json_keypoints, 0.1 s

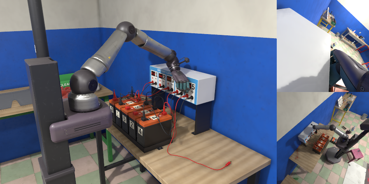R 652 27 1078, 6 -4 -100, -17 -98 3, 5, tips 17 32 106, 18 62 108, 7 43 72, -10 41 62, -22 40 57. Base. Camera -217 -892 1502, 49 81 -32, 85 -53 -2
{"arm": {"points": [644.8, 31.0, 1198.1, 654.0, 39.2, 1078.1, 649.6, 14.2, 1078.8], "thumb": [16.5, 32.1, 106.4], "index": [18.2, 62.0, 107.9], "middle": [6.7, 43.0, 72.4], "ring": [-9.8, 40.9, 62.4], "little": [-21.9, 40.0, 56.6]}, "base": [0.0, 0.0, 0.000]}

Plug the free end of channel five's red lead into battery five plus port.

{"arm": {"points": [644.6, 30.4, 1199.4, 654.2, 40.4, 1079.3, 649.1, 11.5, 1080.0], "thumb": [17.6, 28.1, 106.4], "index": [17.2, 66.0, 107.9], "middle": [5.7, 43.7, 73.8], "ring": [-9.8, 40.6, 64.0], "little": [-21.6, 39.7, 58.3]}}
